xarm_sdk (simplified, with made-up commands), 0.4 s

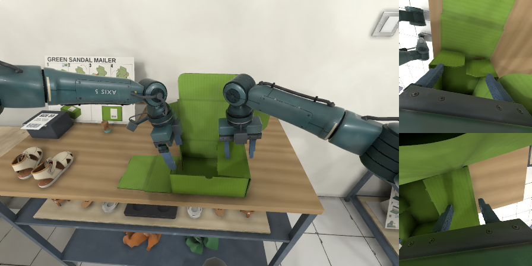R 522 -86 107, 0 -13 -99, 0 -99 13, 59. L 525 112 95, 0 -21 -98, 100 -1 0, 98. Base. Head 4 38. Camera 114 6 496, 79 6 -61, 7 -100 0
right.set_servo_cartesian([522.0, -85.7, 107.1, 172.7, -0.3, -0.2])
right.set_gripper_position(455)
left.set_servo_cartesian([524.5, 111.7, 95.4, 179.8, 12.0, 89.1])
left.set_gripper_position(759)
base.move(0.0, 0.0, 0.0)
head.move(4.1, 37.8)

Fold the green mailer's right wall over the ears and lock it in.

right.set_servo_cartesian([523.3, -101.2, 105.7, 175.6, -0.2, -0.1])
right.set_gripper_position(619)
left.set_servo_cartesian([522.8, 111.5, 85.6, 179.9, 11.8, 89.0])
left.set_gripper_position(761)
base.move(0.1, 0.0, 0.0)
head.move(4.0, 37.8)
